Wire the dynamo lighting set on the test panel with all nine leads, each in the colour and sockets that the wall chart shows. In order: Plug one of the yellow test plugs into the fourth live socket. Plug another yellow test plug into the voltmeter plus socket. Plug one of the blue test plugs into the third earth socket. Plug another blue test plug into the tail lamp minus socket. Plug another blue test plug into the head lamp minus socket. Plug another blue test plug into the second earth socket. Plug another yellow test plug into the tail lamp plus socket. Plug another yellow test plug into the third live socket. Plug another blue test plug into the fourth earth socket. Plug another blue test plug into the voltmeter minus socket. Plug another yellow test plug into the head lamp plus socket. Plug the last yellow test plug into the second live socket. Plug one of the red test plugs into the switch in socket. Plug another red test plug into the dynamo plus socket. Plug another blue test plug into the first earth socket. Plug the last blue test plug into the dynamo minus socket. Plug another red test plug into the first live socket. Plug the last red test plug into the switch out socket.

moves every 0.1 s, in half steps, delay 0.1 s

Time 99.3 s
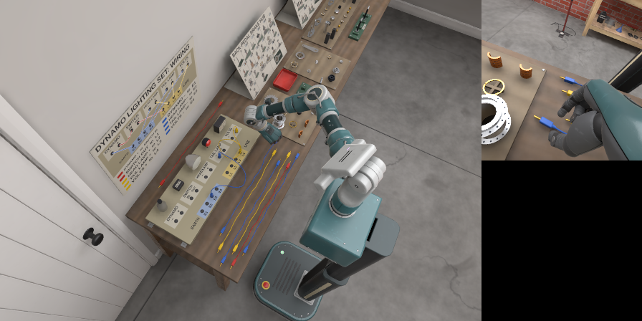C562 R552857474514593533583506445013t515527625i515567625m506543574r490540566l479539559e583761455

R509534495509492488500
R505514497503496496500
hold
hold
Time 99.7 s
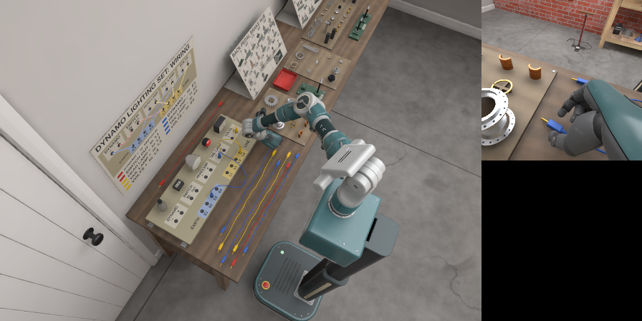C562 R555864474522588542588501452013t515527625i515567625m506543574r490540566l479539559e576767452

R500498496
hold
hold
R501502497500506500500
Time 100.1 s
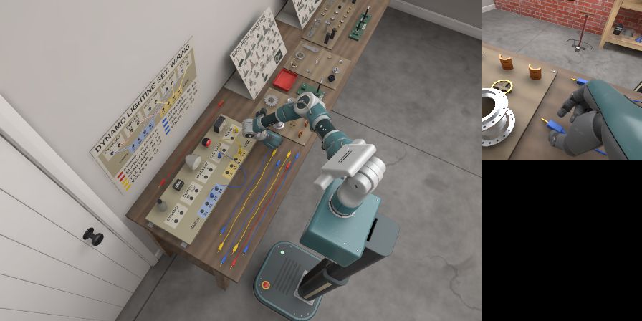C562 R555864474522588542588501452013t515527625i515567625m506543574r490540566l479539559e577767452

R503506496500516500500
R503510496499524498500
R503510496499526498500
R503510496500522500500
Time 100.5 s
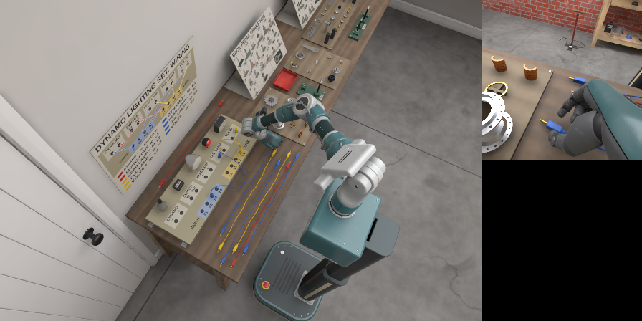C562 R555866474526588539583500444013t515527625i515567625m506543574r490540566l479539559e575769451

R503510496
R500510496
R501510497
R501510497
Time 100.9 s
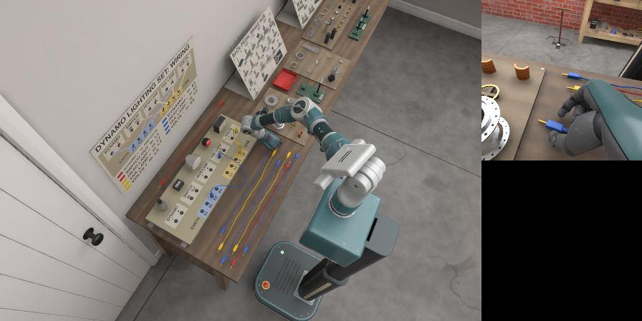C562 R555868474530588536577500436013t515527625i515567625m506543574r490540566l479539559e574772449

R501510497
R501510497
R503498496
Ri500499500
